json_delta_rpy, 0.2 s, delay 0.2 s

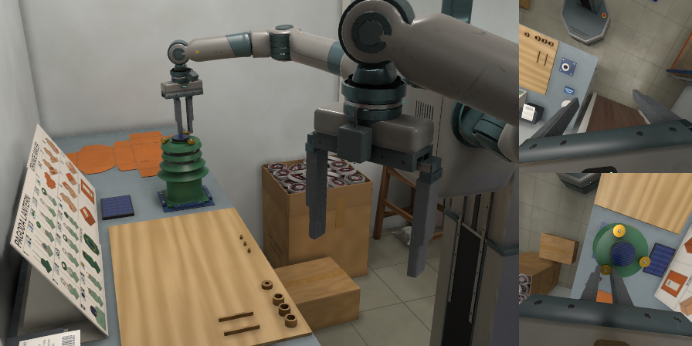R 541 -734 230, 0 0 -100, 98 20 0, 23. L 478 476 438, 0 0 -100, -54 84 0, 128. Base. Camera 748 1001 770, -24 -90 -38, -96 26 -2

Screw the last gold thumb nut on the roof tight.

{"right": {"position": {"x": -1.6, "y": 0.7, "z": 0.9}, "rotation": {"roll": 0.0, "pitch": 0.1, "yaw": -21.7}, "grip": 0.00}}
